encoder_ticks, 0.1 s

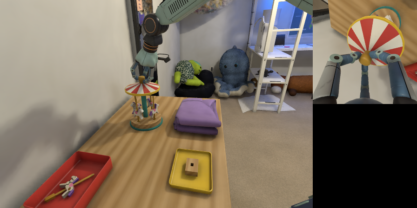R joints 22 41 66 -1 38 -107, 666 -284 236, 40 -22 -89, 9 98 -20, 24, tips 0 -18 144, 18 10 144, -19 11 145. Torso joints 254. Base. Camera 380 436 464, 27 -86 -43, -96 -27 -7
2295,2517,2795,2039,2479,826,24,0,-18,144,18,10,144,-19,11,145,254,0,0,2048

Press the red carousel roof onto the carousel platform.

2295,2518,2796,2038,2482,826,21,0,11,125,-18,-12,110,18,-14,113,254,0,0,2048
